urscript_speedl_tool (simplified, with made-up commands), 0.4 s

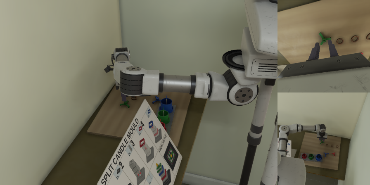R -100 923 1312, 1 100 -1, 24 0 97, 29. Base. Camera 988, -2 57 82, 100 4 0

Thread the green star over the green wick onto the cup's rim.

speedl(in_tool([0.003, 0.002, 0.004, 0.00, 0.00, 0.00]), a=5)
rq_move(187)
set_base([0.000, 0.000, 0.000])
